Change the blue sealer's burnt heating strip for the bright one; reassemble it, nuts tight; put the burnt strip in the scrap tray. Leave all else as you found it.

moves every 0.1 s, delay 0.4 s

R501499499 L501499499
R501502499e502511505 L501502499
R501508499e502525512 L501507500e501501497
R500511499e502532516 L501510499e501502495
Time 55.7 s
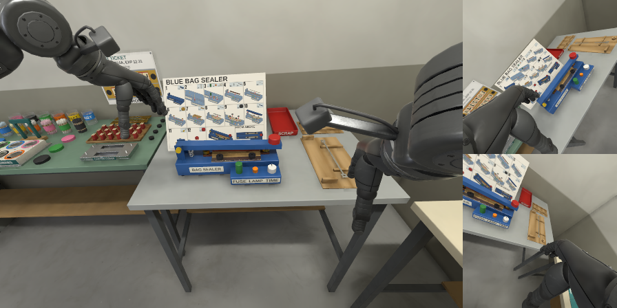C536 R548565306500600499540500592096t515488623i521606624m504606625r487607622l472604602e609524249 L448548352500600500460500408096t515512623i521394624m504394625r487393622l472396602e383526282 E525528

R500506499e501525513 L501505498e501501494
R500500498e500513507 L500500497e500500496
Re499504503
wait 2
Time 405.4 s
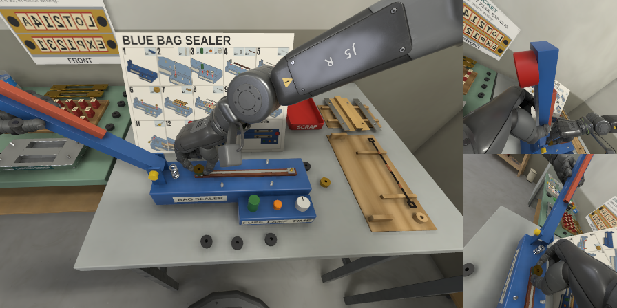C550 R484590314500600500402500519009t516530624i515564625m507545563r490543555l478542551e568496289 L428551311598517506506500400016t515475624i515434626m506455562r490457555l478459551e366551208 E496540

hold
Rt501509498i501493499
Rt500503500i500498500
Rt500499500i500501500
Rt500499500i500502500
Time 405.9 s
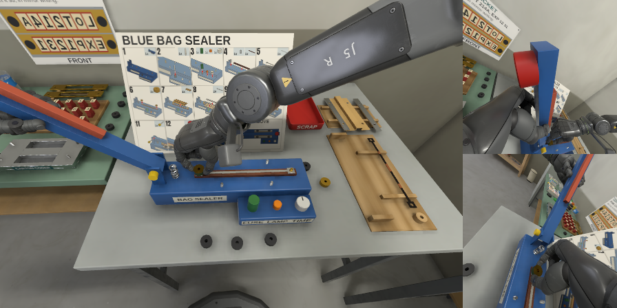C550 R484590314500600500402500519009t516530625i515564625m507545563r490543555l478542551e568496289 L428551311598517506506500400016t515475624i515434626m506455562r490457555l478459551e366551208 E496540

R501498499t500499499i500503499
Rt500499500i500503500
Rt501497500i500503500
Ri500501500
Rt500497499m500499502r500499502l500499501
Ri500501500m500499506r500498504l500498504
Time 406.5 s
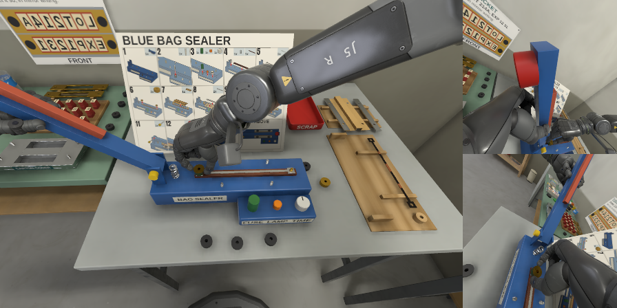C550 R484589314500600500402500519014t515527625i515567625m507545563r490543555l478542551e568496289 L428551311598517506506500400016t515475624i515434626m506455562r490457555l478459551e366551208 E496540

R501499499500494500500m500498507r500497505l501498506
R500499498500473499500t499500500m500499507r500499506
R501500500500451499500m499500505r500499503l500500502
R503500502500440500500i500501500m500500502r500500502l500500502
R503499502500438501500m500501502r500500502
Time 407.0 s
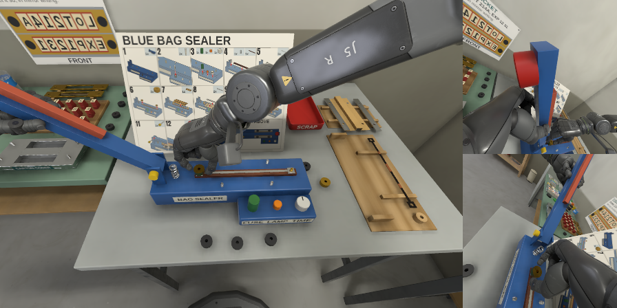C550 R484589314500600500401500516017t516523624i515569625m507543568r490541559l478540554e569497290 L428551311598517506506500400016t515475624i515434626m506455562r490457555l478459551e367551208 E496540

R501498499500437500500
R500499498500437500500r500500502l500500502
R500499498500437500500r500500502e441517508
R501499498500438499500
R501499498500437499500m500500501e445517499
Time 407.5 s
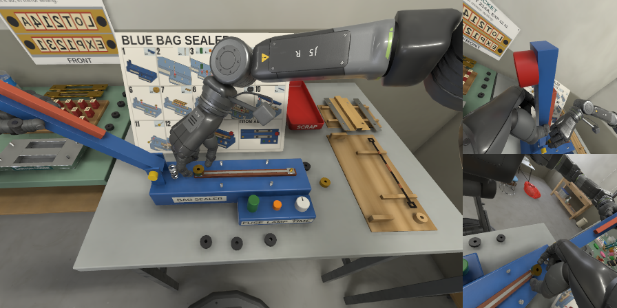C550 R484589314500600500425500433018t515524624i515570625m507543573r490540564l478539558e572523304 L428551311598517506506500400016t515475624i515434626m506455562r490457555l478459551e366551208 E496540

R501499498501437499500e452522498
R500499499501437499500e458504492
R500498499501437499500e463480486
R500499499501438499500e473470484
R501498499501437499500
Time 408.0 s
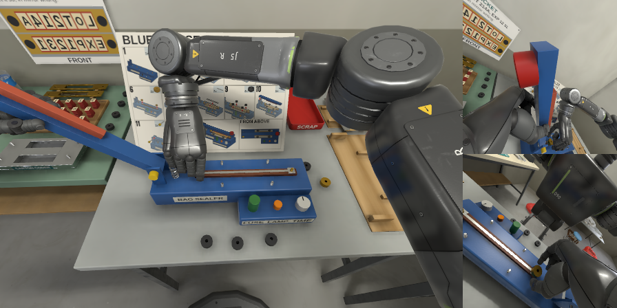C550 R485590314499600499538500407018t515524624i515570625m507543574r490541566l478539559e543536308 L428551311598517506506500400016t515475624i515434626m506455562r490457555l478459551e367551208 E496540

R502499499501437500500e498488496
R501499499500437500500e511499503
R501499499500439500500
R501499499500438500500
R501498499501438500500
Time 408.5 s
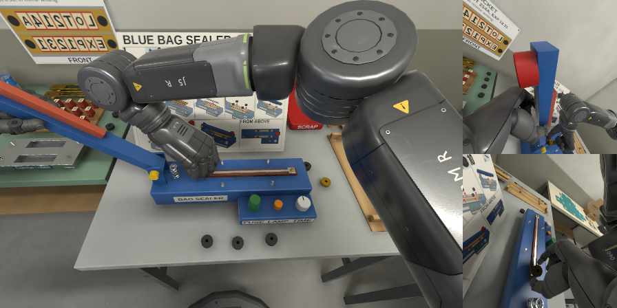C550 R485590314500600500600500495018t515524624i515570625m507543574r490541566l478539559e534526303 L428551311598517506506500400016t515475624i515434626m506455562r490457555l478459551e367551208 E496540

R501498499501438500500e536484500
R501499498500438500500
R501498499500438500500e552503504
R501499499500438500500
R502499499500440500500
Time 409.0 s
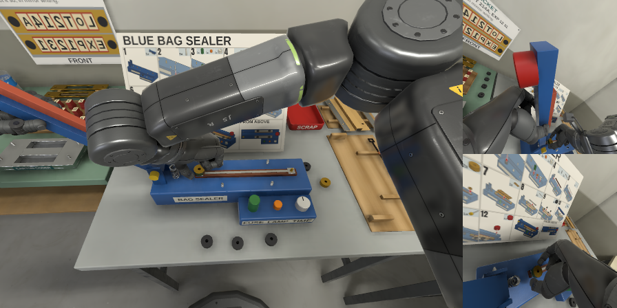C550 R484590314500600500558500582018t515524624i515570625m507543574r490541566l478539559e544523305 L428551311598517506506500400016t515475624i515434626m506455562r490457555l478459551e367551208 E496540

R501499499500444500500
R501499499500448501500
R501499500500462501500
R501499501500483501500
R500499500500496501500
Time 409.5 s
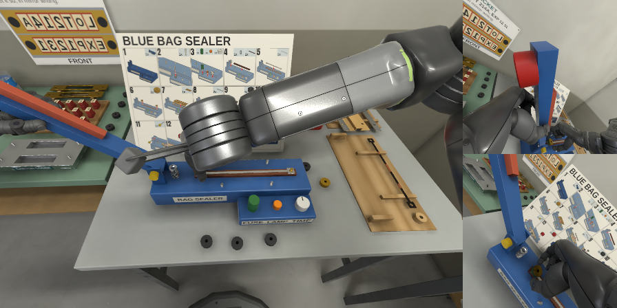C550 R484590314501600500445501583018t515524624i515570625m507543574r490541566l478539559e575526305 L428551312598517506506500400016t515475624i515434626m506455562r490457555l478459551e366551208 E496540

hold
Ri500501500
Rt500505500i500497500
R502500499
hold
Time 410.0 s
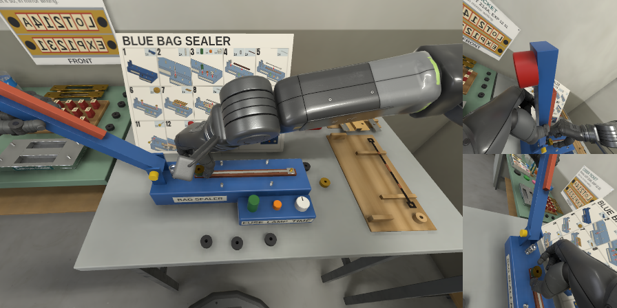C550 R484590314500600501420500560018t515524624i515570625m507543574r490541566l478539559e583530305 L428551311598517506506500400016t515475624i515434626m506455562r490457555l478459551e366551208 E496540

Rt500504500i500497500
R501499499500513500500t500504500i500497500
R501499499499533500500t500499500i500497500
R500499499500548500500i500499500
R500499500500557500500t500504499i500497499m500500499
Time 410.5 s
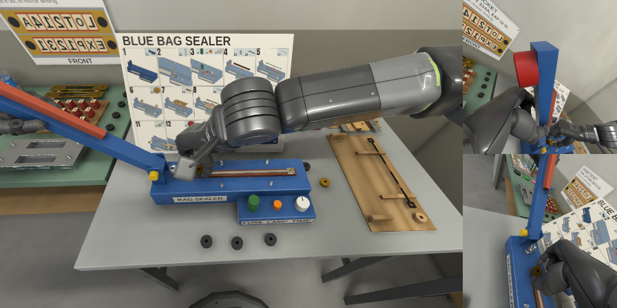C550 R484590314500600500420500560012t515528624i516567625m507543574r490541566l478539559e583530305 L428551311598517506506500400016t515475624i515434626m506455562r490457555l478459551e366551208 E496540

R500499500500562500500t501509498i501493498m500500497r500500498l501500498
R501499500500563499500t501513497i501490497r500500497
R501499499500563499500m500500497l501500497e439492496
R501498499500563499500t502511497m500500497r500500497
R502498499500563499500m500500497r500500497l501500498
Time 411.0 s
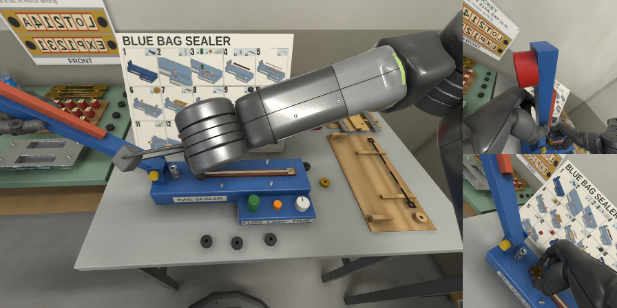C550 R484590314499600499479501598011t515529624i516565625m507543574r490541566l478539559e570526306 L428551312598517506506500400016t515475624i515434626m506455562r490457555l478459551e366551208 E496540

R502499499500562500500m500500497l500500498
R502498499500561500500m500500497r500500497l500500498e470510496
R502499499500562500500e474503494
R501498499501562500500m500500497r499501497l500501498e481501495
R501498499501563500500
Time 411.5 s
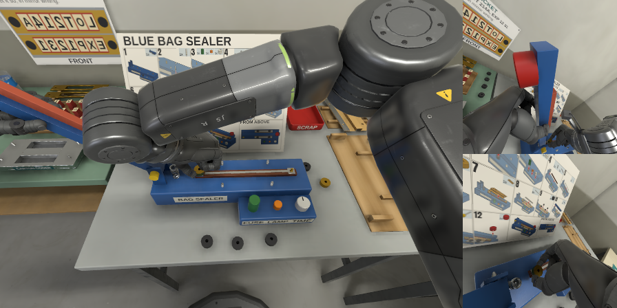C550 R485590314500600500586500552008t514531624i516564625m507544568r491540561l479539555e540527305 L428552312598517506506500400016t515475624i515434626m506455562r490457555l478459551e367551208 E496540

R501499499500563500500
R501498499499562501500t502509498i501492498m500501498r500501498l500501498
R501498498500562501500t502505499i501495499
R501498498500562501500t501503500i500497500m500501500r500501500l500501500
R501499499500563500500t501503499m500500502r500501502l501500501e543496506
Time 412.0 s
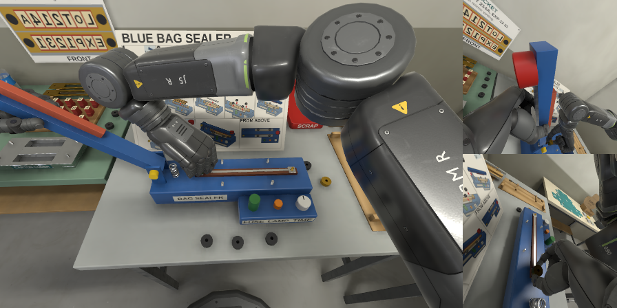C551 R485589314501600500584500446008t515531624i516565625m507544565r490541558l478541553e534529304 L428550311598517506506500400016t515475624i515434626m506455562r490457555l478459551e367551208 E496540

R502499499500562500500t501505499i500496499r500500502l501499502
R502499499500562501500t501506498i500494498
R502499499500563501500t502507498i501493498r500500499l500500499
R501498499500562501500t502508498i501492498m500500499
R501498498501562501500t501509498i501491498m500501498r500501498e539463480
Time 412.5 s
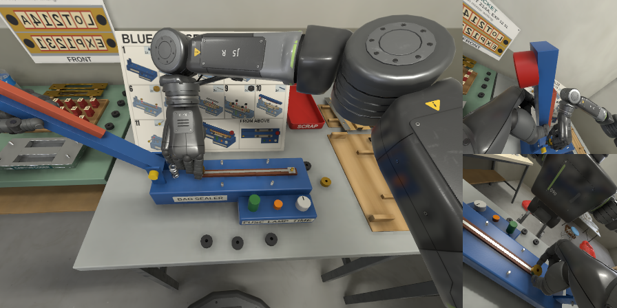C550 R484590314501600500488501401009t515530624i516565625m507544565r490542558l479541553e552530308 L428551311598517506506500400016t515475624i515434626m506455562r490457555l478459551e367551208 E496540

R501498498501561501500t501510497l500501499
R500498497500562501500t501509497i501493498
R500498498500555501500t502510497i501492497
R501498499501533501500t502511497i501492498
R501498499t503511497
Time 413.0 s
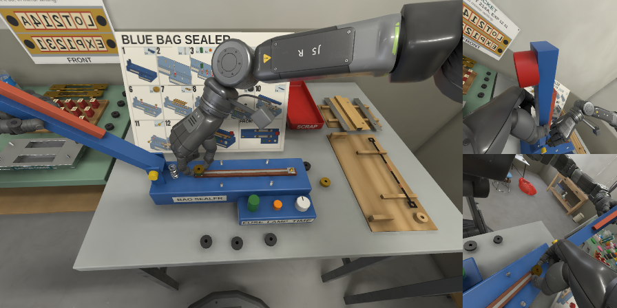C550 R484590314501600500409501458009t515530624i515564625m507545564r490542557l478541552e572520303 L428551311598517506506500400016t515475624i515434626m506455562r490457555l478459551e366551208 E496540

Rt503512497
hold
Rt502507498i501494498
Rt500501500i500498500
R500498499500500500500t499499500i500501500
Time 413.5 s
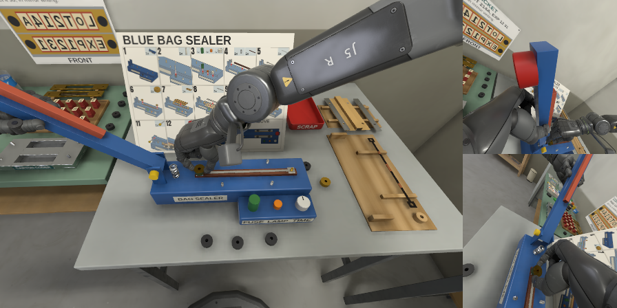C550 R485590314500600500402500519009t514530624i515564625m507545563r490543556l478542551e568496289 L428551311598517506506500400016t515475624i515434626m506455562r490457555l478459551e367551208 E496540

Rt499498500
Rt500498500i500502500
Rt500498500i500503500
Rt500498500
Rt500498500m500499502r500499501l500499501
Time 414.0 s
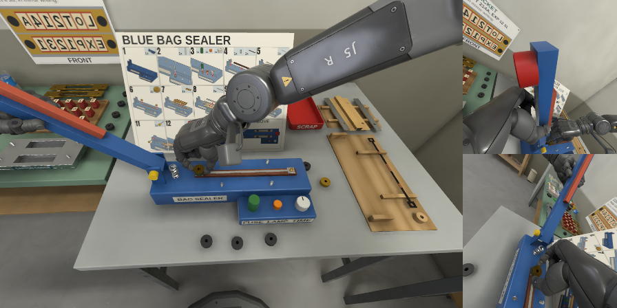C550 R484589314500600500402500519013t514528624i515565625m507545563r490543556l478542551e568496289 L428551311598517506506500400016t515475624i515434626m506455562r490457555l478459551e366551208 E496540

Rt501498500i500502500m500499505r500499504l500500503
Rm500498507l500499504
R501499498500493500500m499499507r500499507l501497504
R500499498500470500500m499500506l501498504
R501499500500449500500m500500502r500499505
R504500503500439500500m500500502l500500503
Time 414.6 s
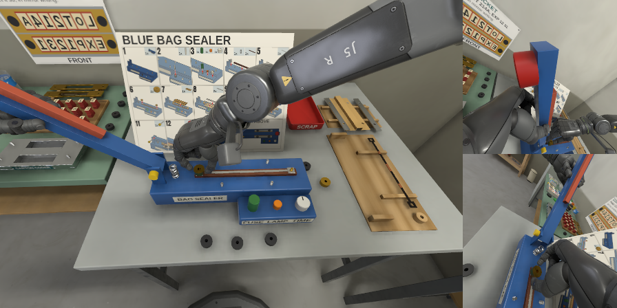C550 R484590314500600500402500519016t514525624i515569625m507544567r490542559l478541553e568496289 L428551311598517506506500400016t515475624i515434626m506455562r490457555l478459551e366551208 E496540

R502499501500438500500e478550527
R500499498500438500500
R499498497500437500500
R501499498500437500500
R501499499500438499500
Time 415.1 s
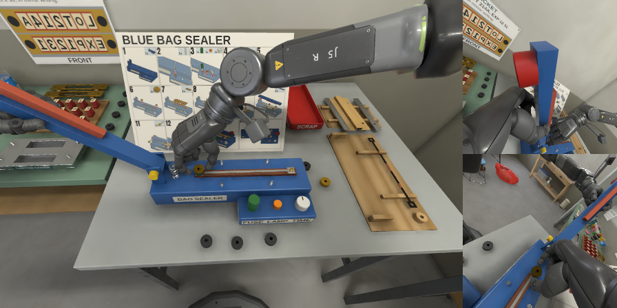C550 R484590314501600500414501450017t515524624i515570625m506543573r490540566l478539559e572523305 L428551311598517506506500400016t515475624i515434626m506455562r490457555l478459551e366551208 E496540

R501499499500438499500e445517499
R500499498500437499500e451520497
R500499499501438499500e459500491
R500498499501438499500e464477485
R501497499502437499500e475471485
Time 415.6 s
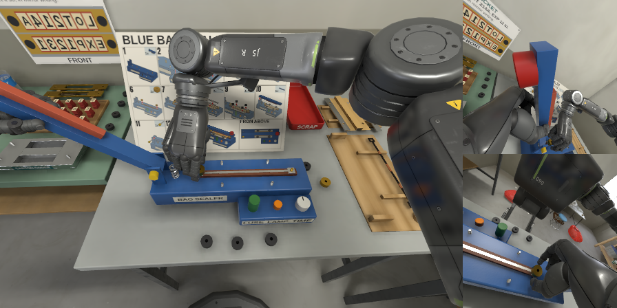C550 R485590314499600500508500400017t515524624i515570625m506543574r490540566l478539559e546534308 L428551311598517506506500400016t515475624i515434626m506455562r490457555l478459551e367551208 E496540

R501498498501437499500
R502499499500438499500
R501499499500438500500e511496502
R501499499500437500500
R500499499500438500500
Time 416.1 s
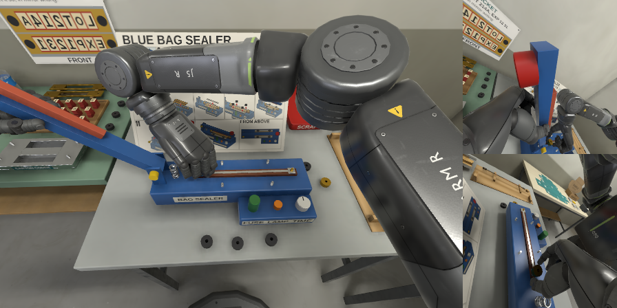C550 R485589314500600500593500464017t515524624i515570625m506543574r490540566l478539559e533527303 L428551311598517506506500400016t515475624i515434626m506455562r490457555l478459551e367551208 E496540

R500498499501438500500
R501498499500438500500e539485501
R502499499500437500500
R502499499500438500500e553504504
R501499498500438500500
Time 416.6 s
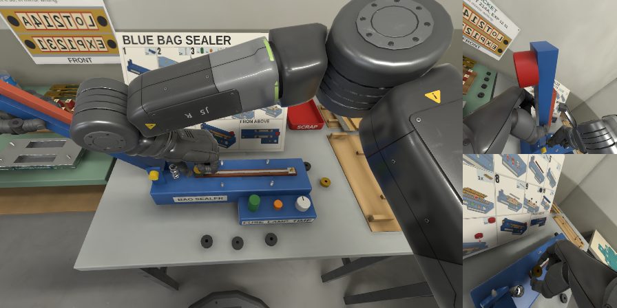C550 R484590314500600500573500568017t515524624i515570625m506543574r490540566l478539559e544523305 L428551311598517506506500400016t515475624i515434626m506455562r490457555l478459551e367551208 E496540

R501499499500440500500
R501499499500444501500
R501499499500448501500
R501498500500465501500
R501498501500484501500
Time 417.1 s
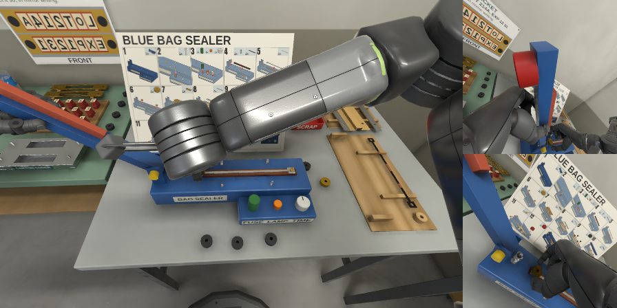C550 R484590314501600500481501598017t515524624i515570625m506543574r490540566l478539559e565523306 L428551311598517506506500400016t515475624i515434626m506455562r490457555l478459551e366551208 E496540

hold
hold
R501500499
hold
Rt500504500i499497500
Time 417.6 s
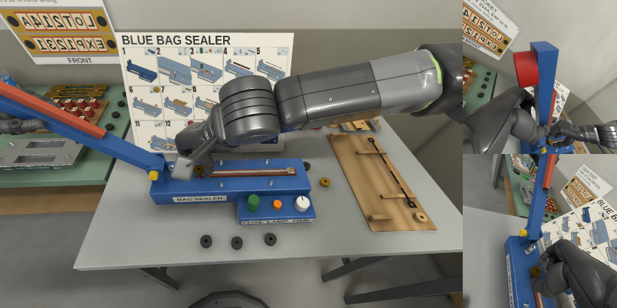C550 R484589314500600501420500560017t515524624i515570625m506543574r490540566l478539559e583530304 L428551311598517506506500400016t515475624i515434626m506455562r490457555l478459551e366551208 E496540

Rt500505500i499496500
R501500499i500496500
Rt500504500i500495500
R501500499500506500500t500499500i500495500
R501499499500525500500i500498500
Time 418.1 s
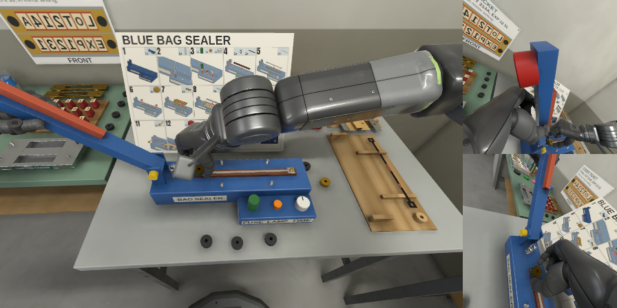C550 R484590314500600500420500560015t515526624i515569625m506543574r490540566l478539559e583530304 L428551311598517506506500400016t515475624i515434626m506455562r490457555l478459551e366551208 E496540

R501499499500542500500t501504499i501497499
R500499499500554500500t501509498i501492498m500500498r500500497l501500498
R500499499500559500500t501512497i501489497m500500497
R501499499500562500500i501490497m500500497r500500497l501501497
R501499500500563500500t502511497i502489497m500500497r500500497
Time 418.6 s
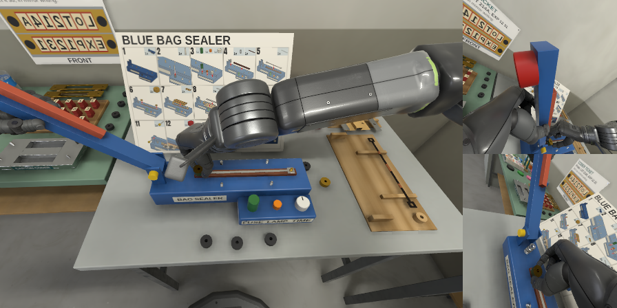C550 R484590314500600500436500577011t515527624i515565626m506543574r490540566l478539559e576527305 L428551311598517506506500400016t515475624i515434626m506455562r490457555l478459551e366551208 E496540

R501498499500564499500m500500497l501500498e443495495
R501498499500562499500m500500497r500500497l500500498
R501499499500563499500t503511497m500500497r500500497l500500498
R501499499500563500500
R501499499500562500500m500500497r500501497l500501498e473505494
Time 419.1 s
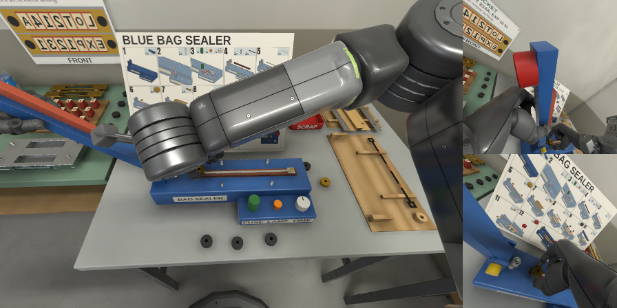C550 R484590314499600500526501597009t514530624i515563625m506543570r490540562l479540556e554525307 L428551311598517506506500400016t515475624i515434626m506455562r490457555l478459551e367551208 E496540

R501499499500562500500e480499493
R501498499500562500500
R501499499500562501500m500501498r499501499l500501498
R501499500500562501500
R501499499500562501500
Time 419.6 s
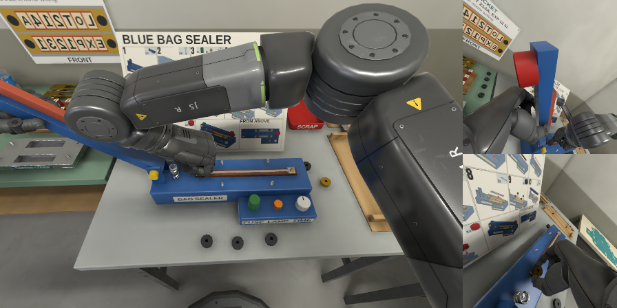C550 R485590314500600500598500518008t515530624i516564625m506543566r491540559l479540553e535527304 L428551311598517506506500400016t515475624i515434626m506455562r490457555l478459551e367551208 E496540

R501499499500562501500m500501499r500501499
R501499499500562500500e540498507
R501498499500561500500
R501498499500562501500
R501498499500563501500
